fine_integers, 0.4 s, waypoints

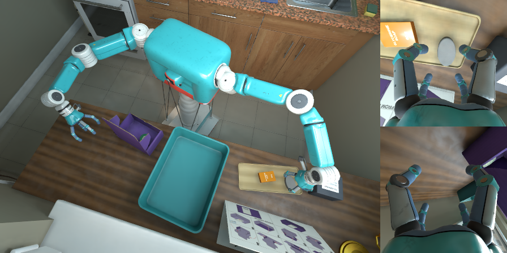R 618 -196 121, 7 59 -81, -9 81 58, 106, tips 0 -59 123, 59 0 124, 0 60 123, -60 0 123. L 243 787 72, 0 -1 -100, -100 8 0, 77, tips 0 45 123, 45 0 123, 0 -45 123, -46 0 123. Base. Camera 635 436 991, -35 -23 -91, -57 82 1
61780,-19587,12054,-963,29007,9410,10559,0,-5946,12324,5890,0,12352,0,5953,12305,-5951,0,12319,24274,78740,7201,21239,-23054,14,7711,0,4538,12300,4538,0,12340,0,-4512,12333,-4551,0,12312,0,0,0

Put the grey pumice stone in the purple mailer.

61778,-19594,12055,-962,29011,9411,10556,0,-5964,12321,5926,0,12347,0,5933,12296,-5987,0,12313,24029,79283,2013,21441,-22985,-49,7735,0,4556,12300,4526,0,12333,0,-4546,12335,-4535,0,12305,-1,0,0
